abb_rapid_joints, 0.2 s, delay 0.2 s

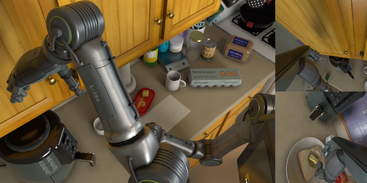R joints 10 4 119 -17 -98 -1, 542 -339 964, -13 -29 -95, 98 -17 -8, 14, tips 21 33 128, 21 78 130, 8 51 88, -12 48 79, -26 47 71. L joints 119 -1 33 12 -111 33, 709 -123 1640, -2 -1 -100, -100 0 2, 114, tips 18 13 147, 25 -124 148, 5 -125 149, -15 -125 145, -33 -123 122. Torso joints 905. Camera 459 249 2151, 6 -60 -80, -99 -10 0
T_ROB_R: MoveAbsJ [9.9,4.4,119.2,-17.0,-98.3,-0.6], vmax, fine, tool0;
T_ROB_R: g_MoveTo 13.7;
T_ROB_R: Set_thumb [20.6,33.2,127.9];
T_ROB_R: Set_index [20.6,78.1,129.7];
T_ROB_R: Set_middle [7.8,51.4,87.9];
T_ROB_R: Set_ring [-11.6,47.7,78.6];
T_ROB_R: Set_little [-25.7,46.6,70.9];
T_ROB_L: MoveAbsJ [119.3,-0.8,33.3,12.0,-111.0,33.2], vmax, fine, tool0;
T_ROB_L: g_MoveTo 114.2;
T_ROB_L: Set_thumb [17.9,12.6,147.0];
T_ROB_L: Set_index [25.1,-124.1,148.4];
T_ROB_L: Set_middle [4.8,-124.5,149.1];
T_ROB_L: Set_ring [-14.9,-125.1,144.7];
T_ROB_L: Set_little [-33.4,-123.0,122.4];
Set_torso [904.8];

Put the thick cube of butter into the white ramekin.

T_ROB_R: MoveAbsJ [10.9,4.9,120.5,-16.8,-100.8,-0.9], vmax, fine, tool0;
T_ROB_R: g_MoveTo 13.4;
T_ROB_R: Set_thumb [20.6,33.6,128.2];
T_ROB_R: Set_index [20.5,78.2,129.8];
T_ROB_R: Set_middle [7.8,51.4,87.8];
T_ROB_R: Set_ring [-11.6,47.7,77.9];
T_ROB_R: Set_little [-25.4,46.6,70.9];
T_ROB_L: MoveAbsJ [119.3,-0.8,33.4,12.0,-111.1,33.2], vmax, fine, tool0;
